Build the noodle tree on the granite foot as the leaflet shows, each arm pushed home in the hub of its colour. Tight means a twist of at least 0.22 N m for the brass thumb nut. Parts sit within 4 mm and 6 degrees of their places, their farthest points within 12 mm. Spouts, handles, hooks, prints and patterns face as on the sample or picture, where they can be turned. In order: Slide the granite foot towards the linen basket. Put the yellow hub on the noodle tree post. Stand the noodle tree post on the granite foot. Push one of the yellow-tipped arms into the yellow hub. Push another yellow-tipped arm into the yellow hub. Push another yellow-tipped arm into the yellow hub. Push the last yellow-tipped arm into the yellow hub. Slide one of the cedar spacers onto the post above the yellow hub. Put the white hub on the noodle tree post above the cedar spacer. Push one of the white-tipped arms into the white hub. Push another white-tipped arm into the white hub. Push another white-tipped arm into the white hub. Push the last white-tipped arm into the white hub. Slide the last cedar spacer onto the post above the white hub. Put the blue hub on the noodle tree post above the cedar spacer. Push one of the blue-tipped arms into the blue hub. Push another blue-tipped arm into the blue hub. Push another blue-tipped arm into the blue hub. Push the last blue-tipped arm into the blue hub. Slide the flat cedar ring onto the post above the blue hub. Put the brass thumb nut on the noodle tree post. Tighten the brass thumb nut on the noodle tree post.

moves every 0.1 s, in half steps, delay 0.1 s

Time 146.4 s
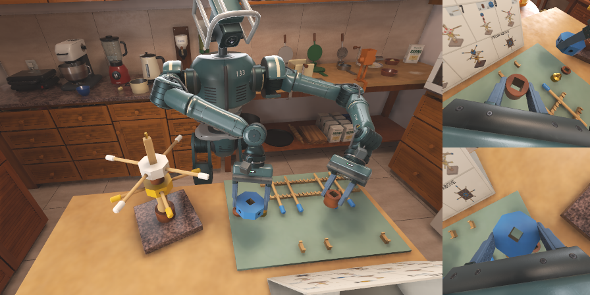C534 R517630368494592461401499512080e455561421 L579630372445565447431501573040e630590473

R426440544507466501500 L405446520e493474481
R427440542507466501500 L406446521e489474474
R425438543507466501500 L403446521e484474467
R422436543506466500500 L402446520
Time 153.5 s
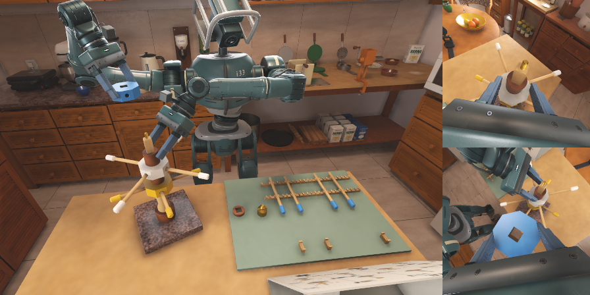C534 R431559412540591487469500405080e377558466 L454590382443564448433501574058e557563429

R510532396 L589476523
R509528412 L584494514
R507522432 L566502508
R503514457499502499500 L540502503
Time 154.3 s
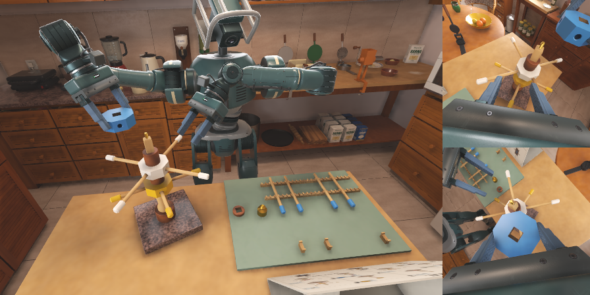C534 R433567386541590486468500405080e385555453 L476584388443564448433501574058e579560432

R519498493
R542498486
R562500478
R569502476
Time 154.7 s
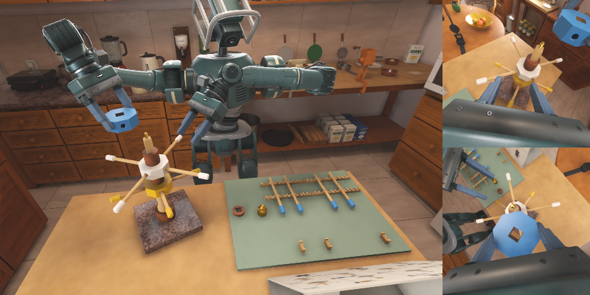C534 R437567385541590486468500405080e387554451 L476584388443564448433501574058e579560432

R565508478e531486471
R550514486e522490482
R528518493
R508520497
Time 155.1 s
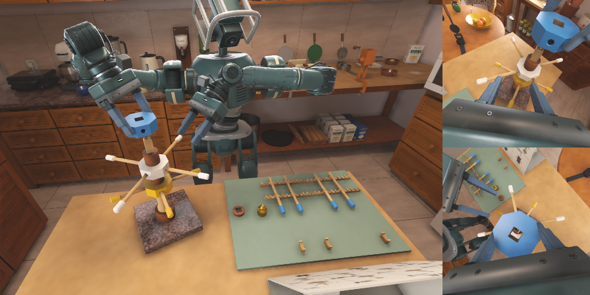C534 R450569381540591487468500405080e393552446 L476584387443564448433501574058e579560432

R500522500
R500522500
R500520500
R500518500
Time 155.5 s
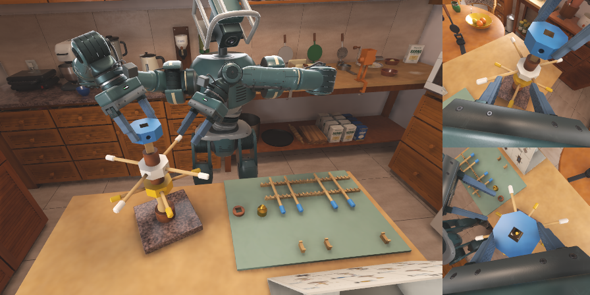C534 R451573380541590486468500405080e392554446 L476584387443564448433501574058e579560432

R499516501
R499514501
R500510500
hold
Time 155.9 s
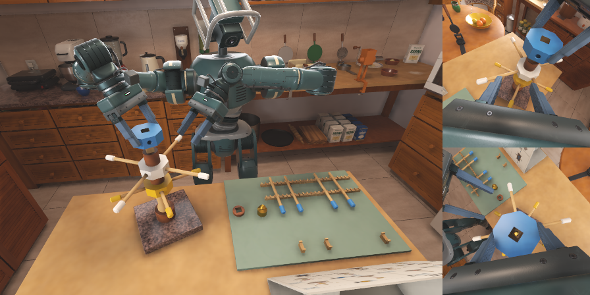C534 R451577380541590486468500405080e391555446 L476584387443564448433501574058e579560432

hold
R500498500
R500500500
R500508500
R500518500
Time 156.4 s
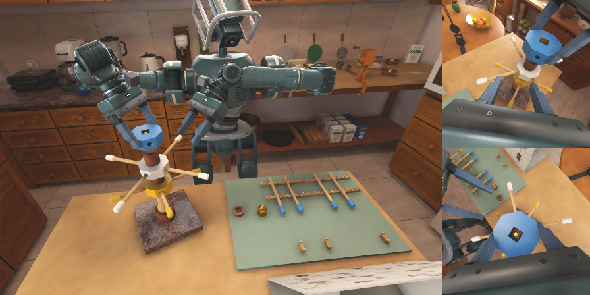C534 R452578380541590486468500405080e391556446 L476584387443564448433501574058e579560432

R500524500
R500526500
R500524500
R500522500
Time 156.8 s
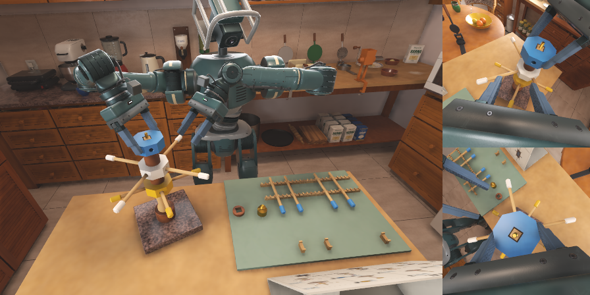C534 R451583380541590486468500405080e390558446 L476584387443564448433501574058e579560432

R500512500
hold
hold
R500500500500500503514
hold
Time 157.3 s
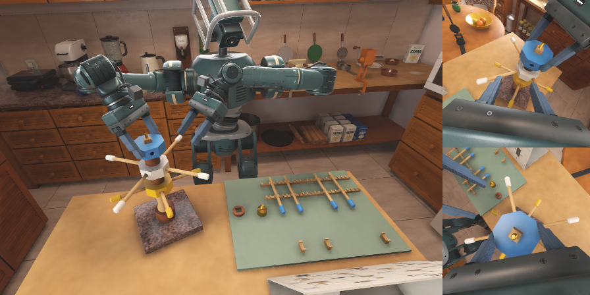C534 R452585380541590486468500405080e389559446 L476584387443564448433501574058e579560432

R500500500500500500500
hold
R496490502 L506506502500504497463
R489472503 L516514509498510490500
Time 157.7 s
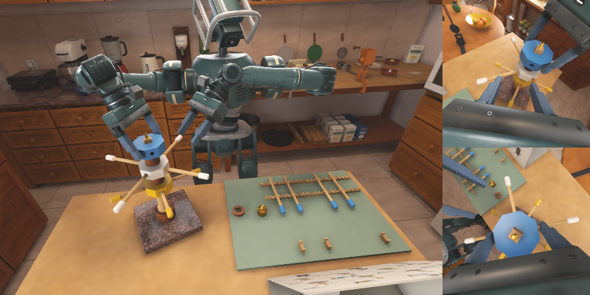C534 R451585380540591486468500405094e389559446 L476584387443564448433501574058e579560432

R486452506500496500500 L532526518498520482500
R492440509499488504500 L545538527497530473500
R520458507499476507500e527470484 L556546531497536468500
R560496502498462511500 L561550533497540465500
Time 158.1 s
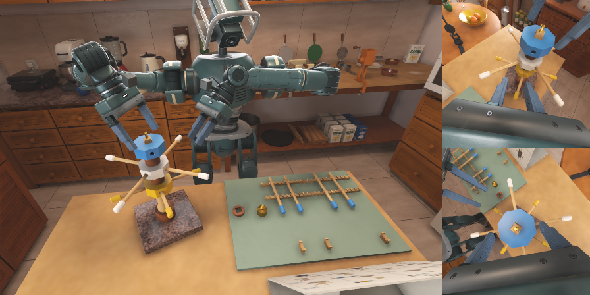C534 R449576381540591488471499404094e390556446 L482589391445570455444509583030e584561434

R585530498498454514500 L563552535498542466500
R595540496498452514500 L563554535500544467500
R593538497499452513460 L563552535500546470500
R593538497501452511460 L563550537500548473500
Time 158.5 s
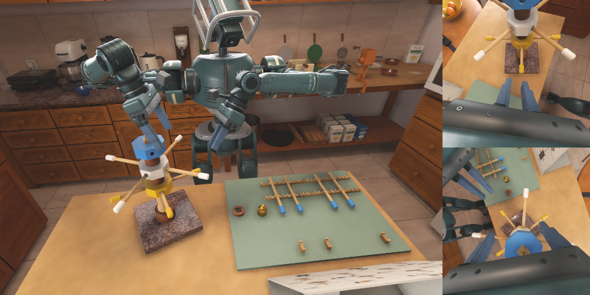C534 R465579381533594498502497400094e402553437 L495600398452582469475521595021e592564436

R592538496500450508460 L563550537503548476500
R593538497502450507460e590504457 L564550536504550477500
R589538496503452505460e593506462 L561548533505550480500
R582534498504456504460 L557544532505548483500
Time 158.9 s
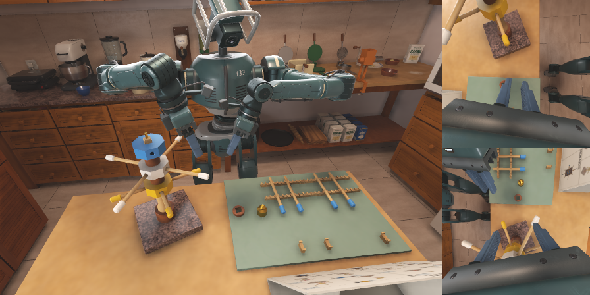C534 R484587381525596509538499408065e420553427 L508611406460591487514520597021e600569439

R566526498503464503465 L547538528505540486500
R547518499501474501500 L535528521504528490500
R528510498501484501500 L521516513502518494500e510502506
R511506499 L509506505e503496503
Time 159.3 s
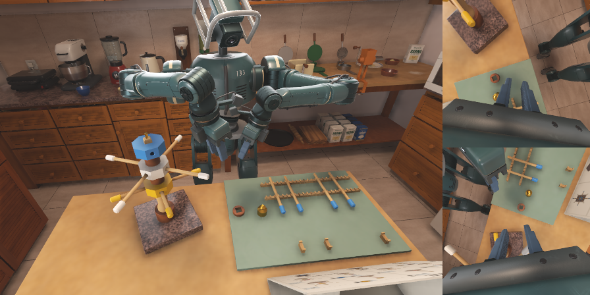C534 R499593380518597518561503421029e436556422 L518619412468595500543514589021e604573442

hold
hold
hold
B500502500
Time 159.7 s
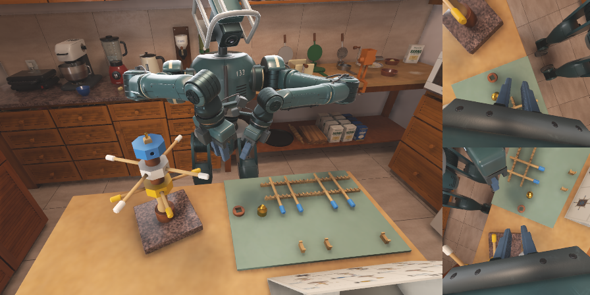C534 R500594380517597519564503423021e438556422 L520619413469595502546513588021e605572442

B499506500
B498513500
B497519500
B496525501
